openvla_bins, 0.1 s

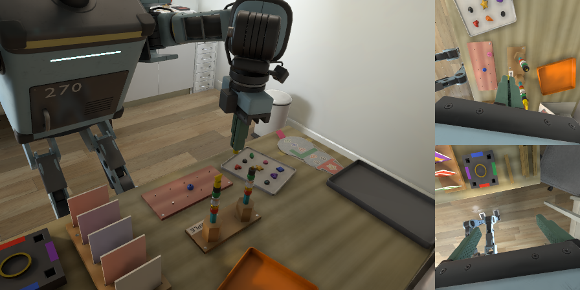R -475 -44 413, -9 83 54, -74 31 -60, 110. L 40 -5 602, -11 83 55, 40 54 -74, 2. Base. Camera 507, 9 -83 -55

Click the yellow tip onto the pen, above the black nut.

128 128 128 128 128 128 255 135 131 123 129 116 121 1 128 128 128
